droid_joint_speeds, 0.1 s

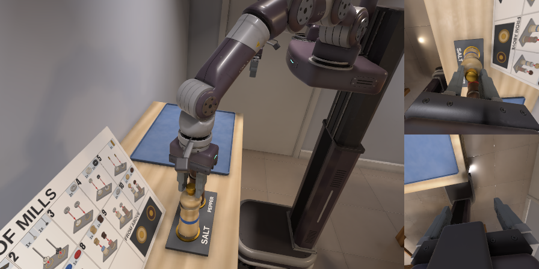R joints 7 10 47 125 -9 -2 2, 266 -210 1064, 0 0 -100, 0 -100 0, 94. L joints 50 69 12 51 0 48 -154, 409 599 1014, 0 0 -100, 97 -26 0, 33. Torso joints 923. Base. Camera 346 1034 1431, 10 -85 -52, -98 -16 8

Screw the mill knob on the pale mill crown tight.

[-0.01, 0.00, 0.00, 0.00, 0.00, 0.00, 0.00, 0.00, 0.00, 0.02, -0.01, -0.04, -0.01, 0.04, 2.05, 0.65, 0.000, 0.000, 0.000, 0.00]
